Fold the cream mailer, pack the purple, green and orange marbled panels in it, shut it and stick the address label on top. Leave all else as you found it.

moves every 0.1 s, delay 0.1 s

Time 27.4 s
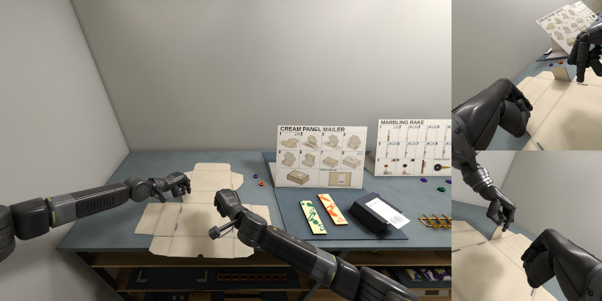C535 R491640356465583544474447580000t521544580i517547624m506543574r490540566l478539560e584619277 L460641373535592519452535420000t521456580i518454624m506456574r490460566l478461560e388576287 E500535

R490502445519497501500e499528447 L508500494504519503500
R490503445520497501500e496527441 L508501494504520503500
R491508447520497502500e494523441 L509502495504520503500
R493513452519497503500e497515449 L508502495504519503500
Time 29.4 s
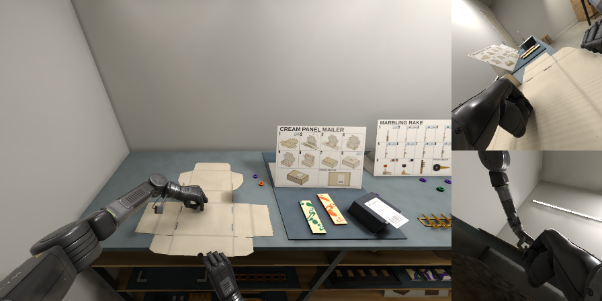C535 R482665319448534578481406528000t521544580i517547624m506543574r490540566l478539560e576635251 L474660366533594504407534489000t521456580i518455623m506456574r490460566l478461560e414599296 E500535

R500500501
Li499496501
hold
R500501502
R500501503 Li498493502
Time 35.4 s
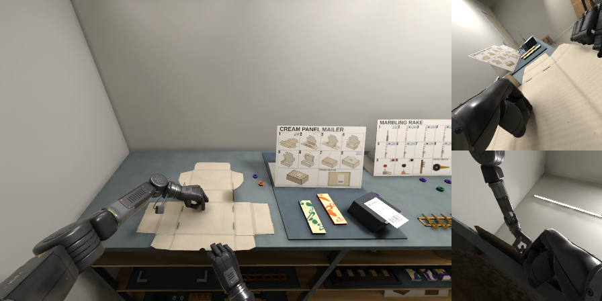C535 R485657322452544576477410537000t521544580i519539621m506543574r490540566l478539560e581634244 L475660367534594505407535489000t521456580i517453624m506456574r490460566l478461560e415600296 E500535

R499481524490503493500i498510504 Li502513494
R500485523491502494500i498509503e482506493 Li502509496
R499487525490502494500i498509503e494500518 L497515496i501511496
R499489529488503494500i499508503e505493542 Li500513495
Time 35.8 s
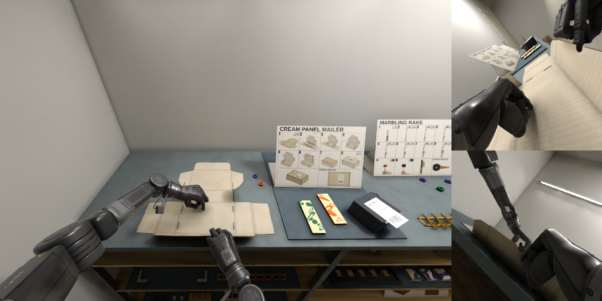C535 R485650330459558570471419550000t521544580i518544623m506543574r490540566l478539560e575637237 L475660367534594505407535489000t521456580i520453624m506456574r490460566l478461560e415600296 E500535

R499494531486503492500i498509503e509487555
R499500533484504491500i498511504e505484558 Li500512494
R499506533484504490500e500483554 Li501511494
R499511532484504491500 Li501510495
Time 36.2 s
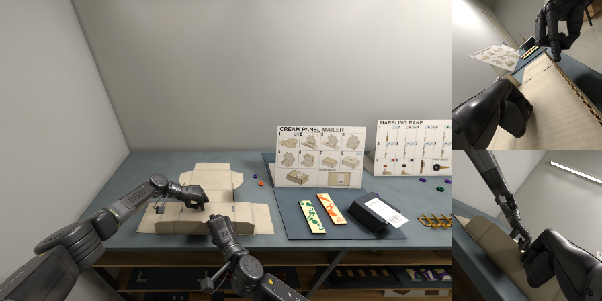C535 R485648340468573560466432565000t521544580i518545623m506543574r490540566l478539560e576634254 L475660367534594505407535489000t521456580i519455624m506456574r490460566l478461560e415600296 E500535

R500513527485503492500
R500510516i498509503 Li501508496
R501507509495501497500i498510503 Li502509496
Ri498511504 L495515498
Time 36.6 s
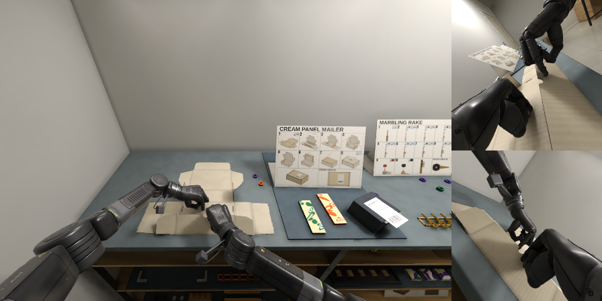C535 R485651348477585547463447577000t521544580i518544623m506543574r490540566l478539560e574628269 L475660367534594505407535489000t521456580i518455623m506456574r490460566l478461560e415600296 E500535

Ri498513504
Ri498515504 Li502511495
R506503496504500501500i497516504 Li503512494
R514497483510498504500i497517504
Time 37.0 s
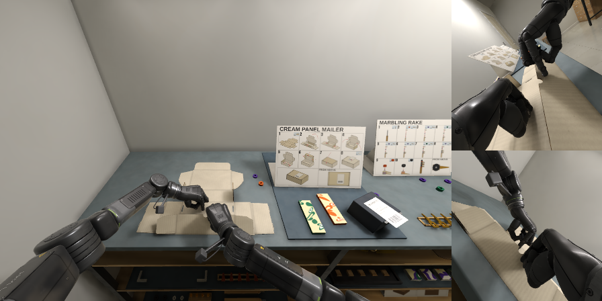C535 R485651349477586546463449577000t521544580i518543623m506543574r490540566l478539560e574628270 L475660367534594505407535489000t521456580i518454624m506456574r490460566l478461560e415600297 E500535

R524496472514497506500
R531500465513497507500i498511502 Li502510495
R538508467510497503500e534503446
R543513473507497499500e536494456 L494514498
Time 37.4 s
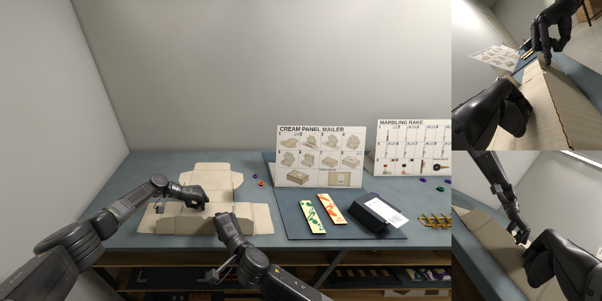C535 R492649339470576557465435568000t521544580i516555627m506543574r490540566l478539560e583632254 L475660366535594504407535489000t521456580i518456623m506456574r490460566l478461560e415600296 E500535

R548515484504497493500e541485473
R550515493502497488500i499505501e543477490
R548512502500497486500i500500499e541474503
R540510507500496487500i500497499e533475507
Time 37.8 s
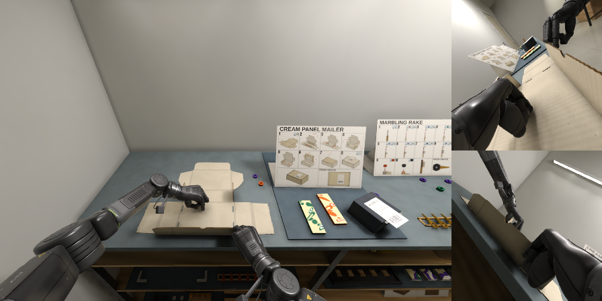C535 R510654331473574561457434562000t521544580i516558627m506543574r490540566l478539560e598627242 L475660367534594504407535489000t521456580i518455623m506456574r490460566l478461560e415600296 E500535

R527508512499496492500i501494499
R515506518499496498500i501494499
R504504522498495505500m500500501
R500502525497493509500i501495499
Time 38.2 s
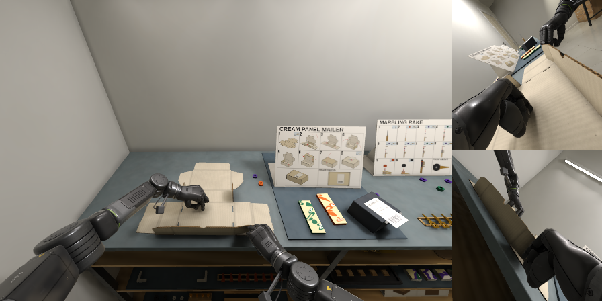C535 R523658335479577560447439559000t521544580i516553626m506543574r490540566l478539560e607620245 L475660366534594504407535489000t521456580i518456623m506456574r490460566l478461560e414600296 E500535

R496501526494491512500
R494499527492489513500m500501500
R489498525490489512500
R486498524488489511500
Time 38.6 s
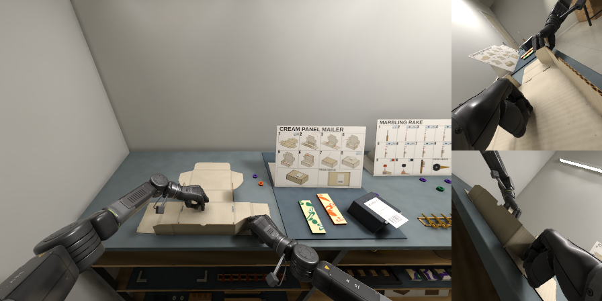C535 R521658344461576552449436557000t521544580i518547624m506543574r490540566l478539560e606619252 L475660366534594504407535489000t521456580i518456623m506456574r490460566l478461560e415600296 E500535

R481498520486488508500
R479498517485488506500
R477498513484488503500
R476500509484489500500
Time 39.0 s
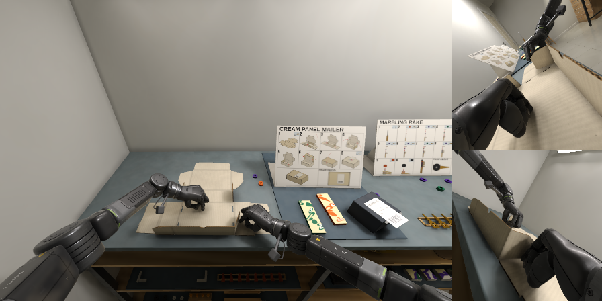C535 R514657351445578531448439560000t521544580i518546624m506544574r490540566l478539560e604611269 L475660366534594504407535489000t521456580i518456623m506456574r490460566l478461560e414600296 E500535

R474500505484489497500i499503501
R474501500484488494500
R474500496486488492500
R476501492488489490500
